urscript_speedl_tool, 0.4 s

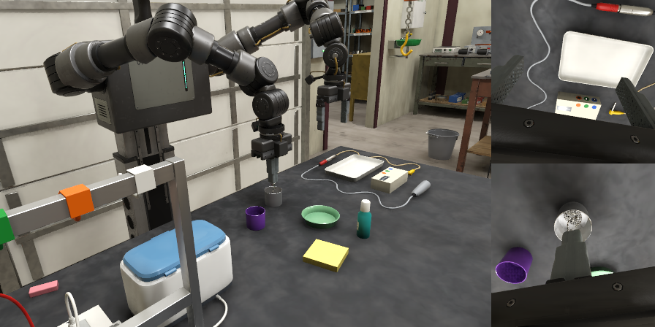R 57 388 891, 1 100 0, 77 0 64, 0. L 266 289 1088, 0 100 0, 76 0 64, 110. Camera 469, -2 36 93, 100 5 0

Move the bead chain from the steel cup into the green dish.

speedl(in_tool([0.003, -0.002, -0.237, -0.19, -0.27, 0.00]), a=5) # right
rq_move(255) # right
speedl(in_tool([0.000, 0.000, 0.000, 0.00, 0.00, 0.00]), a=5) # left
rq_move(0) # left
